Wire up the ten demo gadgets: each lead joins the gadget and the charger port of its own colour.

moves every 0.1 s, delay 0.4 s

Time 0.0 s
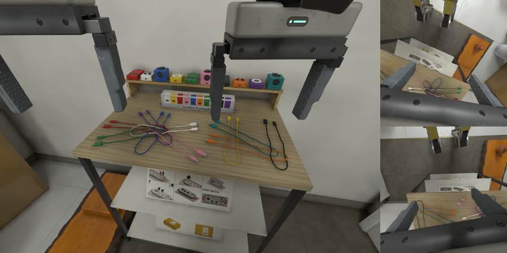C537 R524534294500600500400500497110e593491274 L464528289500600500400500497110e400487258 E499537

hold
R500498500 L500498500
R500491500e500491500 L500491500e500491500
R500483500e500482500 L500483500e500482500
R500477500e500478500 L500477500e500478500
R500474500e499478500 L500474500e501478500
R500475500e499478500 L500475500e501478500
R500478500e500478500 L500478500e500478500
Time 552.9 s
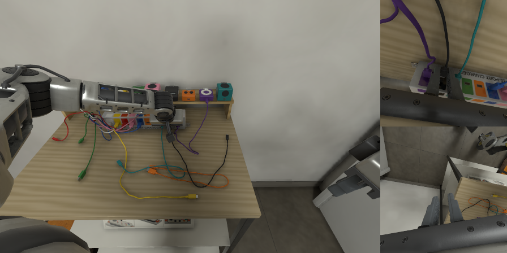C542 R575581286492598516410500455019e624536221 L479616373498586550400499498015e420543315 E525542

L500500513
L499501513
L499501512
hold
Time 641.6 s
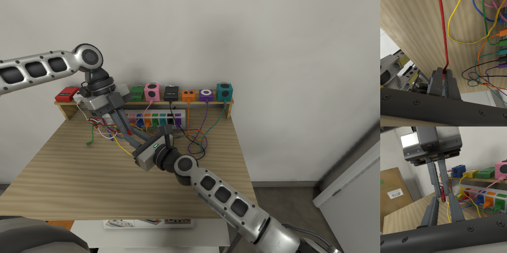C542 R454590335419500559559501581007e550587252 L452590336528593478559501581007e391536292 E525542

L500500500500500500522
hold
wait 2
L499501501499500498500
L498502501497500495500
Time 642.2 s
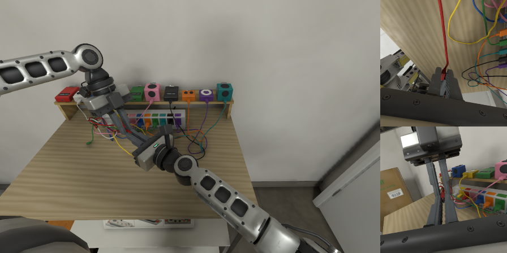C542 R454590335419500559559501581007e550587252 L452590336528593478559501581029e391536292 E525542

R501500500510500493500 L498503501494500492500
R501500500527500481500e497503497 L499502500491500488500
R500500500538500472500 L501501500491500488500
R499500500542500469500 L501500500494499492500
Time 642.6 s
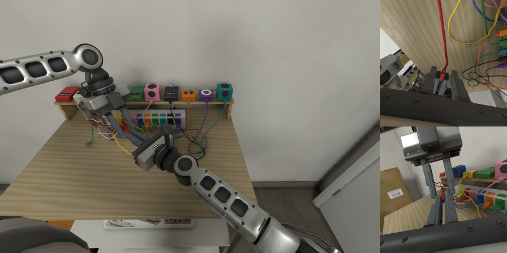C542 R454590335419500559559501581007e550587252 L451590337530592477559501581029e391536292 E525542

R500500500543500468500 L502500499497499496500
R500500500542500468500
R500500500542500469500 L500500500
R500500500543500469500
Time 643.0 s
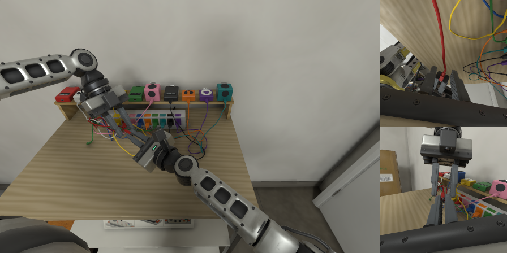C542 R454590335419500559552452571007e548588250 L451591337544583467559501581029e391537293 E525542

R500500500533500476500
R500500500516500488500
hold
hold
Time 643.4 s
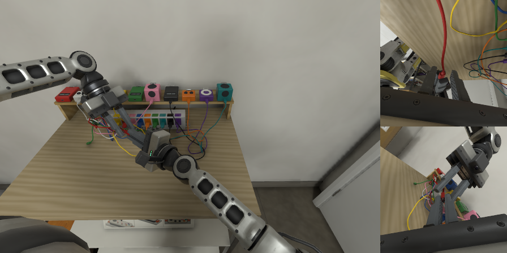C542 R454590335419500559516404522007e545591247 L451591337546582466558501581029e391537293 E525542

R500500500
L500500500500500500471
hold
hold
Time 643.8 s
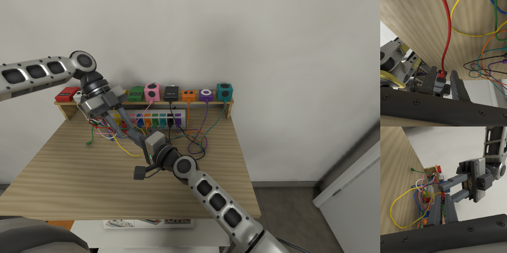C542 R454590335419500559500400500007e545591247 L451591337546582466558501581029e391537293 E525542

R499500499500499500500
hold
hold
R499500498500499500522
hold
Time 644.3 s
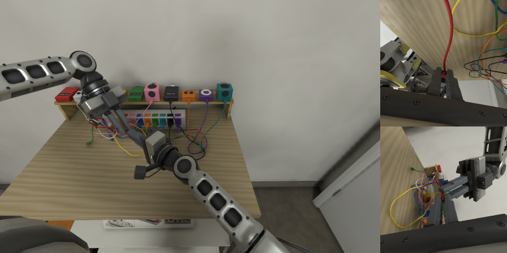C542 R454590335420500559500400500007e545591247 L451591336546582466558501581011e391537292 E525542

hold
hold
hold
R502500499
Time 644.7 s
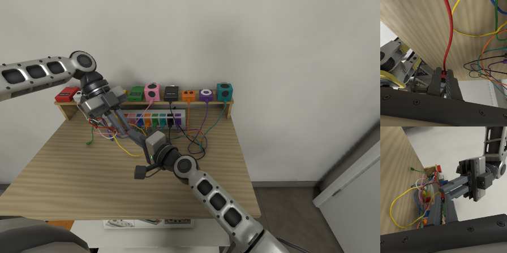C542 R454590335419500559500400500029e544591247 L451591337546582466558501581011e391537293 E525542

R506500496
R514499490
R523498485499500501500 L499499499
R535496479494499504500e534513480 L491493496500496500500
R544493475487498508500e533517470 L480485493500491500500
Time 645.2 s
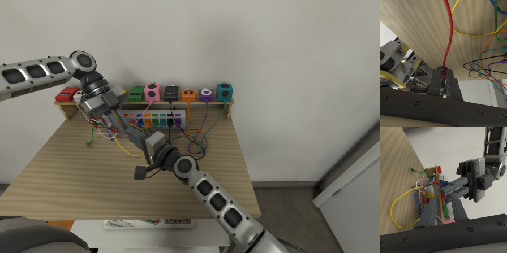C542 R454590334419500559500400500029e546591247 L451591337546582466558501581011e391537293 E525542

R545492475479498512500 L467478491500485500500
R543491478473497516500 L458475491500479500500
R542491481470496518500 L452477493500474500500
R541490482469496519500 L450481497500470500500
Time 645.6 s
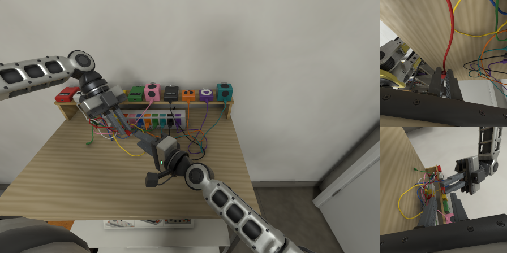C542 R466589327419501558504400507029e560596239 L449589335547582468555501584011e388535288 E525542

R541490483469496518500 L450487501500468500500e489486457
R543490484469496518500 L451492505500467500500e493489462
R546489484470496519500 L452497510500467500500
R548488483470496518500 L454501513500467501500
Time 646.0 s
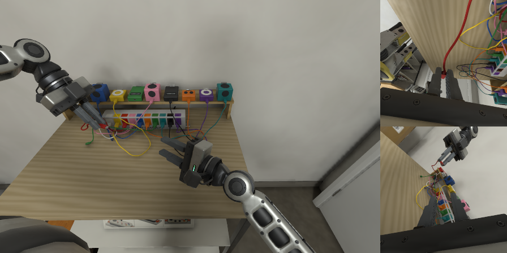C542 R485585318416504553524414545029e572599229 L430579332555582486524500597011e380525269 E525542

R550487483472497517500 L455504517500466501500
R551487484474497516500 L455507520500466501500
R547488486479497513500 L456511524500466501500
R541490489484498510500 L457514527500466501500
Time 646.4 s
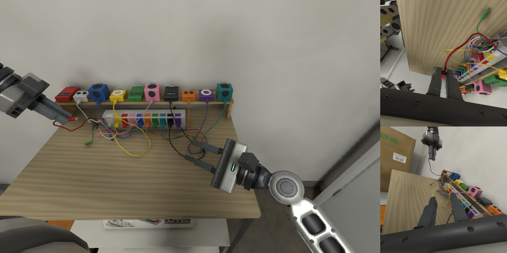C542 R505581311412504547539451578029e584596221 L409576335555582514474501597011e378521255 E525542

R530493493489499507500 L459516530501466501500
R520496496494499504500 L461517531501466501500
R510498498498499502500 L466518533501466500500
L471520534500467500500
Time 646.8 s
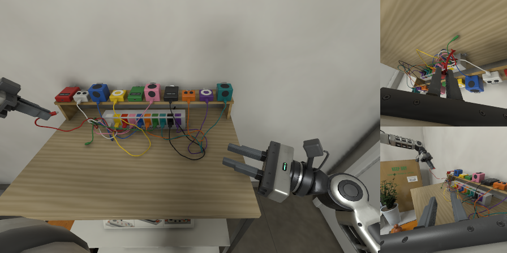C542 R525576304409501542542490590029e595592213 L390579344541583539430501572011e378519254 E525542

L477523538500470501500
R499500500500500500500 L483524541500474501500
L489522542500485501500
L494517539500495500500
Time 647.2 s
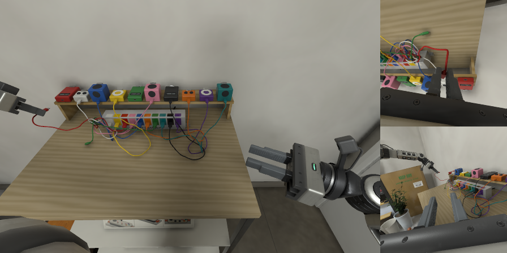C542 R533574302409500541541500591029e597591211 L373587358516582554404500528011e379519262 E525542

R500500500 L498511530500499500500
L500507520
L501503510
hold
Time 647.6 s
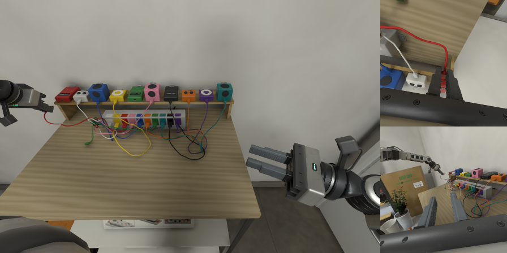C542 R533574302409500541541500591029e597591211 L366596375499583556400500498011e383529279 E525542

hold
hold
L499499505
L499499509
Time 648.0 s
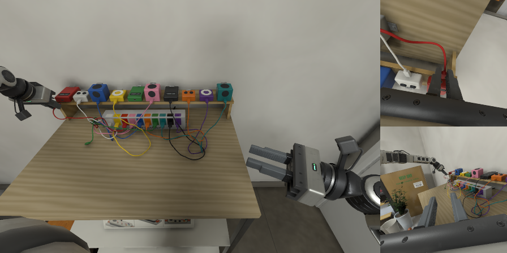C542 R533574302409500541541500591029e597591211 L366599382498583556400500498011e386534284 E525542

L500500510
L500500508
L500500507
L500500507
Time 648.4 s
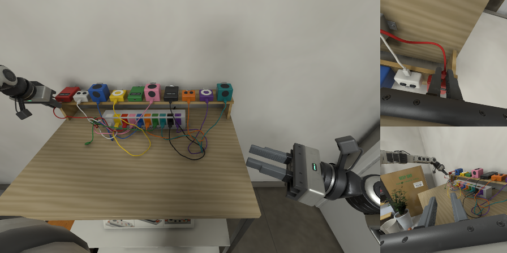C542 R533574302409500541541500591029e597591211 L365598384499583556400500498011e387535286 E525542

L500500509
L500500511
L500501512
L500501513
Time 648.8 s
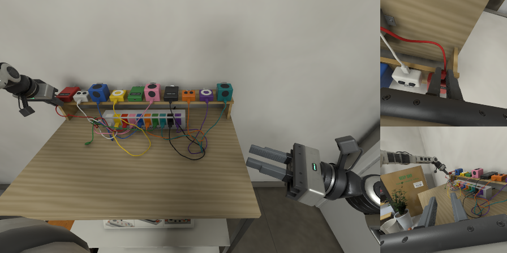C542 R533574302409500541541500591029e597591211 L365598387499583556400500498011e389538289 E525542

hold
hold
hold
L499501505
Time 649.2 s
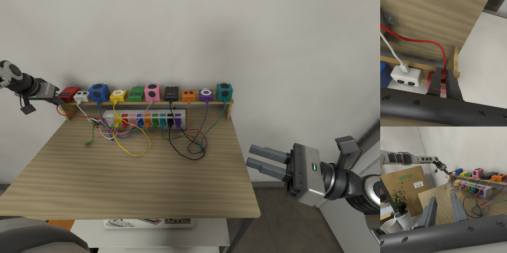C542 R533574302409500541541500591029e597591211 L365598388499584554400500499011e391540292 E525542

L499501500
L499500498
L499500498
L499500498
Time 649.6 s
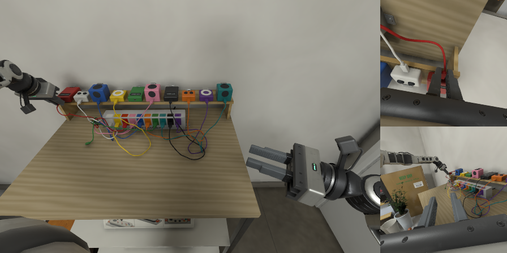C542 R533574302409500541541500591029e597591211 L365598388499584555400500499011e390539292 E525542

hold
hold
L499500499500500500515
hold
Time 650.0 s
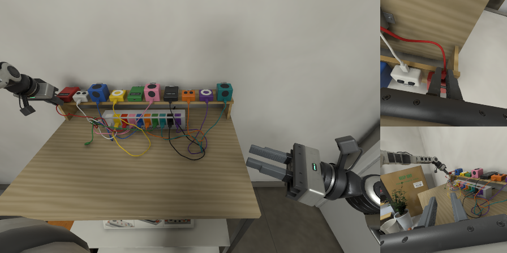C542 R533574302409500541541500591029e597591211 L365598387499582557400500498011e389538289 E525542

L500499499
L501496498
L502490490
L503485479499499500500
L508483465497494499500
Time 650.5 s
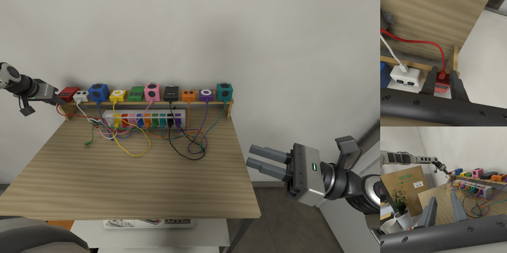C542 R533574302409500541541500591029e597591211 L365598387499582557400500498026e389538289 E525542

L515484455494488497500
L522490453490480495500
L527497457487473494500
L532506462485470494500
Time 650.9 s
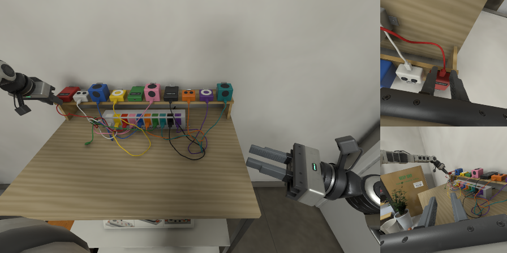C542 R533574302409500541541500591029e597591211 L366593381498583556400500496026e383529280 E525542

L537513467485470494500
L540523474486472494500
L540531481488475495500
L534535490492483496500
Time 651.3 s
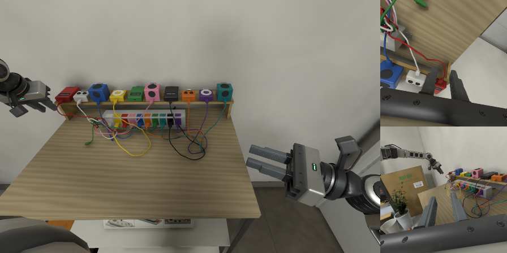C542 R533574302409500541541500591029e597591211 L376590362488591540407504464026e381519271 E525542

L525533496496492498500
L516526500498497499500
L510518501
L505509501
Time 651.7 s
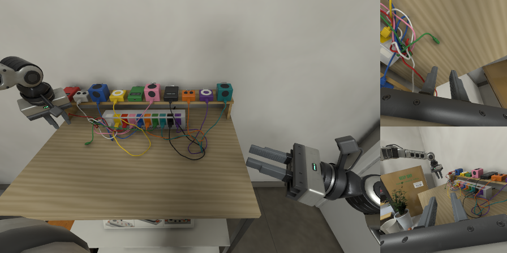C542 R533574302409500541541500591029e597591211 L393601351484597517427500431026e383525277 E525542

hold
hold
hold
L501500501
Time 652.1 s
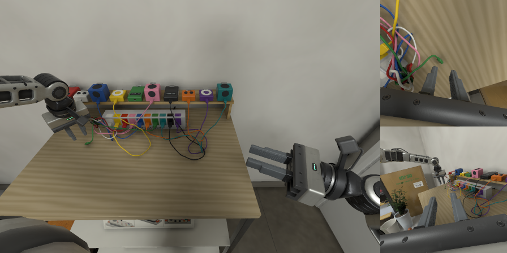C542 R533574302409500541541500591029e597591211 L399611351485598514431499428026e384530281 E525542

L502500502 B500500502
R498500501 L502500502 B500500505
R497500501500499500500 L502500502500501500500 B500500508
R497500501 L504500503 B500500510
R497500501500499500500 L507499505500501500500 B500500512
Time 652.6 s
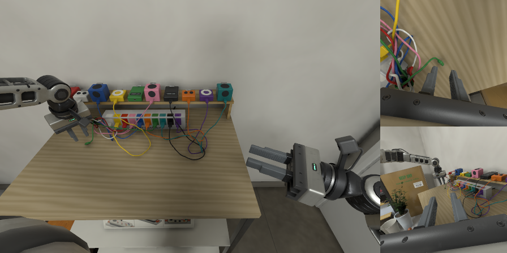C542 R533574302409500541541500591029e597591211 L400611352485598514430499428026e384531281 E525542

R497500502500499500500 L509499506500502500500 B500500514
R497500502500499500500 L511500507500503500500 B500500516
R497500501500499500500 L513501508500503500500 B500500517
R497500501500499500500 L515501510500503500500 B500500519
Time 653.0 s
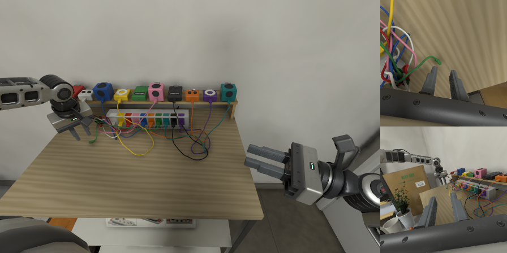C542 R531574303408500540540500592029e596591212 L402611353485598514430499429026e385532283 E525542

R498500501 L517500511500503500500 B500500521
R498500501500499500500 L518500511500503500500 B500500522
R498500501 L520500511500504500500 B500500522
L522500512500504500500 B500500523
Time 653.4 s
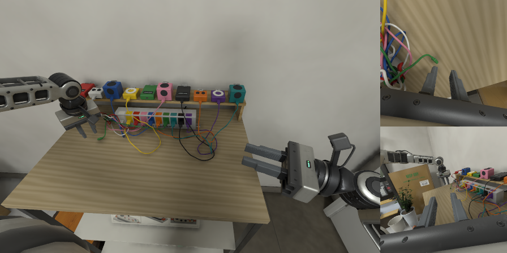C542 R530574303408500539539500592029e596591214 L407611357486598515426499432026e387536286 E525542

R499500500 L522500512500504500500 B500500524
R499500500 L522500511500505500500 B500500524
L524500512501505500500 B500500523
L525500512501505500500 B500500523
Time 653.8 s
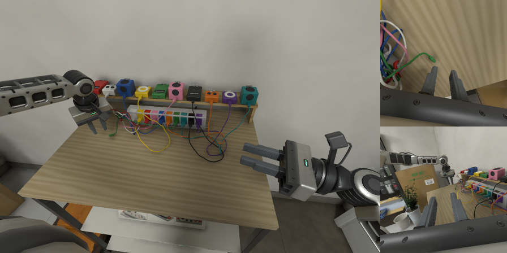C542 R529574304407500538538500593029e596591214 L416611362486598515423499436026e391542291 E525542

L525500511500504500500 B500500522
R501500500 L523500510500504500500e515507514 B500500521
L523500510500504500500 B500500520
R502500499 L522500509500504500500 B500500518
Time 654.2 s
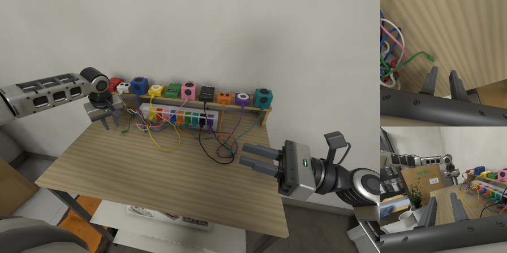C542 R529574304407500538538500593029e596591215 L426611367488598517418500442026e396548296 E525542

R502500499500501500500 L521500508500504500500 B500500516
R503500499 L520500507500504500500 B500500515
R503500499 L518500506500503500500 B500500513
R502500499500501500500 L516501505500503500500 B500500511
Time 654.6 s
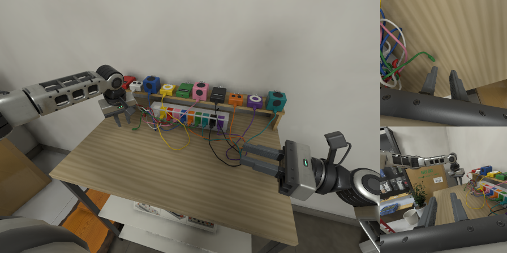C542 R530574304407500538538500593029e596591214 L436611371489598517415499447026e403551302 E525542

R503500499 L514500504500503500500 B500500508
R503500499500501500500 L512499504500502500500 B500500506
R504500499500501500500 L510500503500502500500
R504500498500501500500 L508501502
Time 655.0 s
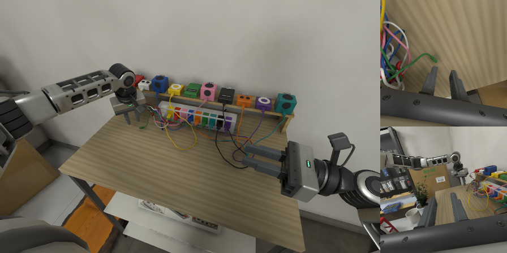C542 R531574303408500539539500592029e596591213 L444611374489598518413499451026e408553305 E525542

R503500498500501500500 L506500502
R502500499 L504499501
L502500501500501500500
hold
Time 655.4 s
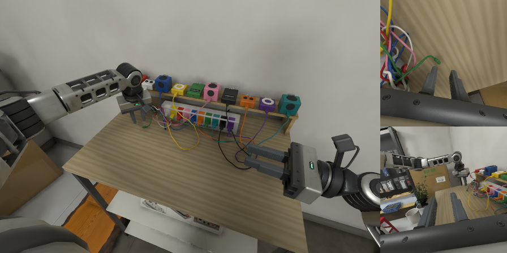C542 R532574303409500540540500591029e597591212 L448611375490598518411499454026e411554307 E525542

L500500500
hold
L500500500
hold
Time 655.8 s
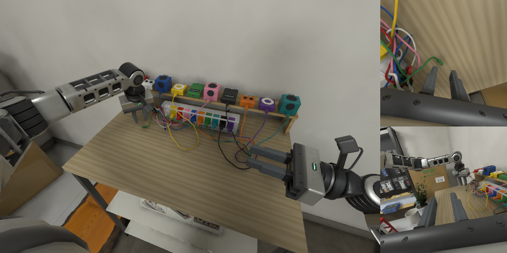C542 R533574302409500541541500591029e597591211 L449611375490598518411499455026e412555308 E525542

hold
L499501500501495496497
L499503499501490491500
L499504499501485487500
L500505499502481484500
L501505500502479483500
L501504500502479483500
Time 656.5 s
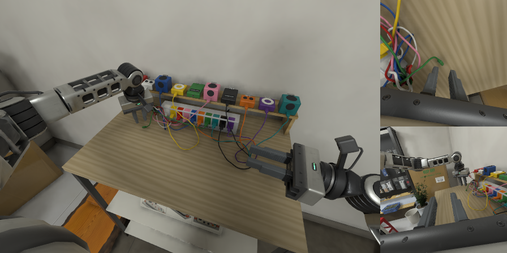C542 R533574302409500541541500591029e597591211 L449612375495598518414505448023e410555306 E525542

L501503501503479483500
L501503501503479483500
L501503502502479482500
L501504502502480483500
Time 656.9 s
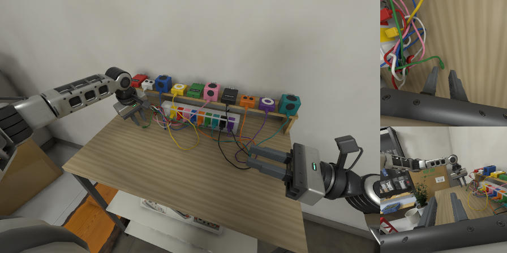C542 R533574302409500541541500591029e597591211 L449614375513597522437525426023e405556302 E525542

L501509503502486489500
L502514503501493495500
L503515505500498498500
L503514505
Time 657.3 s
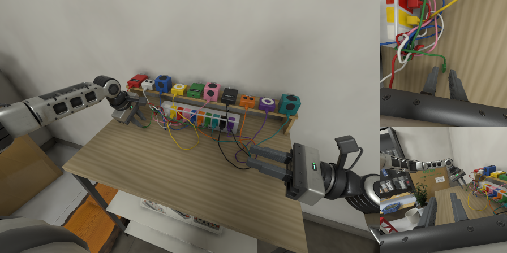C542 R533574302409500541541500591029e597591211 L450615376529590532472540413023e399555296 E525542

L503510503
L502506502
L501503501
hold
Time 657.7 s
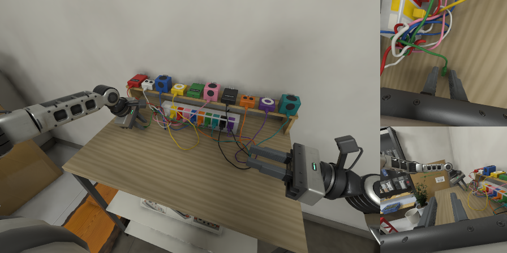C542 R533574302409500541541500591029e597591211 L451621378531588535479542412023e400559296 E525542

hold
L500500500500500500477
hold
hold
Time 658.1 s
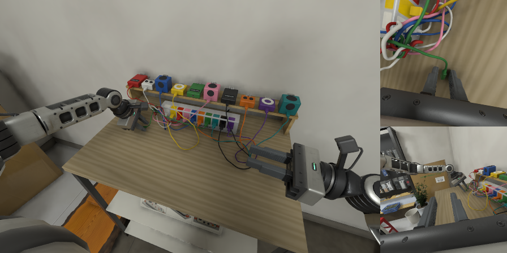C542 R533574302409500541541500591029e597591211 L451623378531588535479542412023e401560297 E525542

hold
hold
hold
L497491499
L494480498500502500500
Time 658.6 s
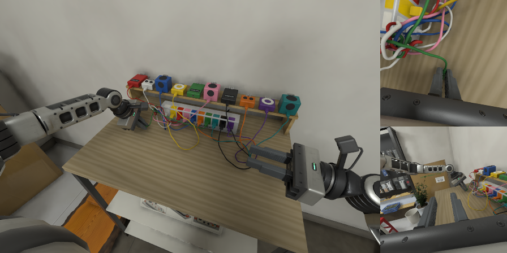C542 R533574302409500541541500591029e597591211 L451623378531588535479542412007e401560297 E525542

L493472499500512502500
L494470500499523505500
L495473502499531507500
L498476502500535507500
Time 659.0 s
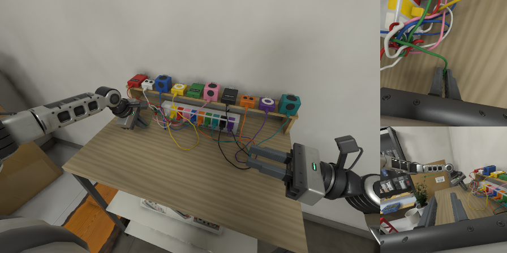C542 R533574302409500541541500591029e597591211 L450619378531589535478542412007e400558296 E525542

L500478503501536508500
L501479504502536508500
L502481504503536507500e519491518
L503483504504536506500
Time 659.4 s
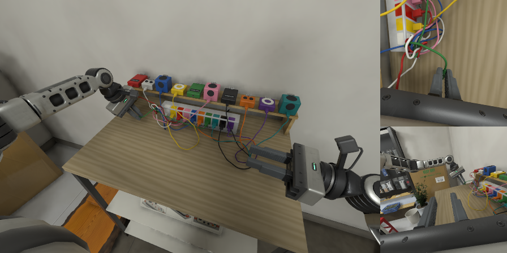C542 R533574302409500541541500591029e597591211 L448607378535592520440538429007e403555300 E525542

L504484504505535506500
L506485504506535506500
L508485505507536505500
L508486505507536504500
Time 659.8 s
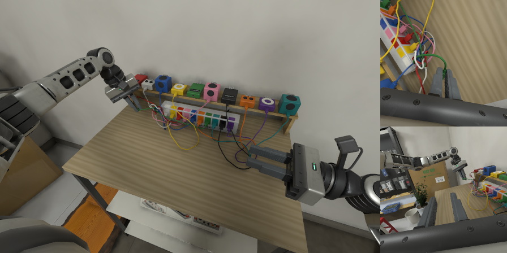C542 R533574302409500541541500591029e597591211 L449598380532595506410532472007e411552308 E525542

L509487504507536502500
L510488503507536501500
L511489503508536501500
L511491502508535500500
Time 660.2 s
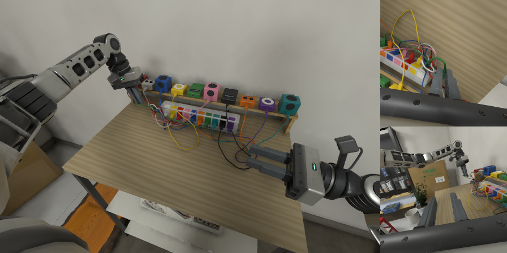C542 R533574302409500541541500591029e597591211 L452592382526597499407525525007e419548313 E525542

L511492500508535498500
L512494498507536497500
L512496497506536496500
L513498496506536495500e506496503
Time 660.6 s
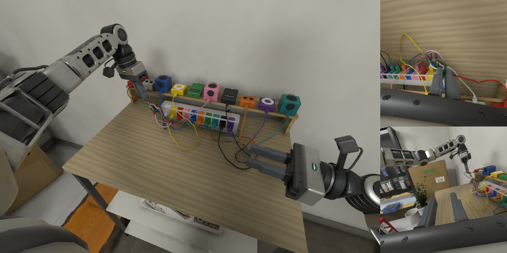C542 R533574302409500541541500591029e597591211 L456587383524597497433519572007e424545316 E525542

L513500494506536494500
L513501492505535494500
L514504490503535494500
L515506489502536493500
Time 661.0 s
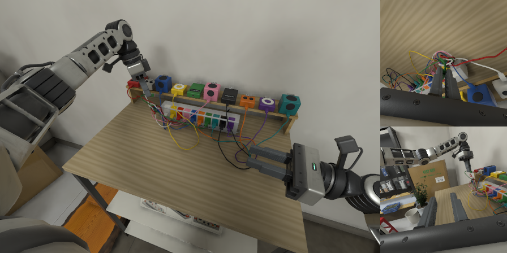C542 R533574302409500541541500591029e597591211 L462585382527596493481513597007e427544318 E525542

L515508487502536492500
L515510485501535492500
L515511484500532493500
L514512484499527495500
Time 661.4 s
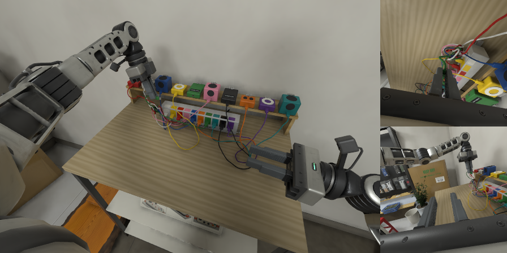C542 R533574302409500541541500591029e597591211 L468587378530594483534507594007e431545319 E525542

L511510487499517497500
L507508491
L504504494500501499500
L501501498
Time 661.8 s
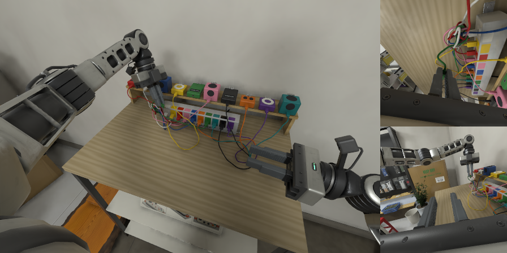C542 R533574302409500541541500591029e597591211 L474591371528591469573501568007e437547320 E525542

L500500500500500500500
hold
R499501501500500500495
R493504508500501500500 L501500499
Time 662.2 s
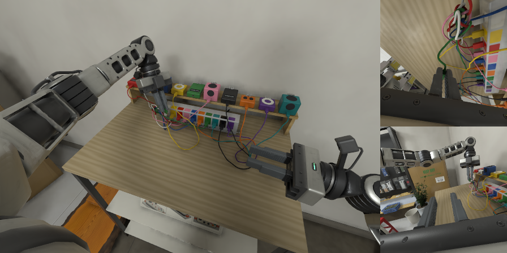C542 R533574302409500541541500591029e597591211 L476593369527590467577500564007e436549319 E525542

R485508516500503500500 L502501498
R477513525500505500500 L502502497
R471516531500507500500 L503502496
R469516534500509500500 L504502496
